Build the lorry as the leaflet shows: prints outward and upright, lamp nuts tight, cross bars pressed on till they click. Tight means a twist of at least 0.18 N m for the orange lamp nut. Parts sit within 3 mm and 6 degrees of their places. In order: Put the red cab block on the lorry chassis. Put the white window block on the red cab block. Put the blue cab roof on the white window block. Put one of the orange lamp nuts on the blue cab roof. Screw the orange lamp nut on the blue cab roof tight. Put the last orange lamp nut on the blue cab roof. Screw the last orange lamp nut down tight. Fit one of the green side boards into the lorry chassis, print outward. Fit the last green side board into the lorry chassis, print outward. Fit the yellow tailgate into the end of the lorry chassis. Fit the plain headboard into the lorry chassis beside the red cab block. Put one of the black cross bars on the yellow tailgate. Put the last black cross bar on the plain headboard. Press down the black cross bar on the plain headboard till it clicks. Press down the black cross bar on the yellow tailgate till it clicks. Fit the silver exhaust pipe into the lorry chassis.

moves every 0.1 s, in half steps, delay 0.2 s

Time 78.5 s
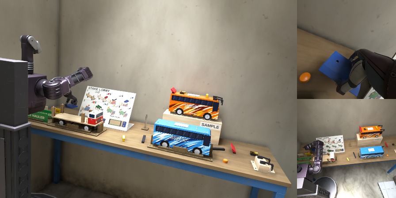C511 R353618683488599508562501578042t515501598i512573594m505538553r491536547l482535543e394543628

R498456499e500454500
R498446496e501448498
R497438498e502444497
R498444499e501450498
R498452499e501454498
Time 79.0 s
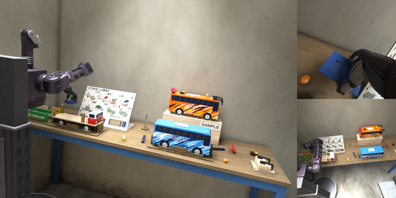C511 R353607683488599508562501578042t514501598i512574594m505538553r491536547l482535543e395533628

R498458499e501458498
R498462499e500462500
R498460499e502460501
R497456498e502456501
R497454498e500454500
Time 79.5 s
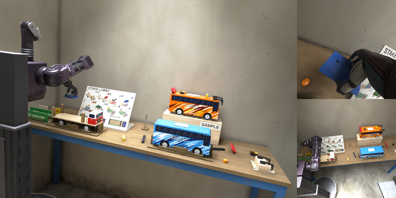C511 R353595683488599508562501578042t514501598i512574595m505538553r491536547l482535543e395522628

R498462499e500458500
R498474499e499468502
hold
hold
hold
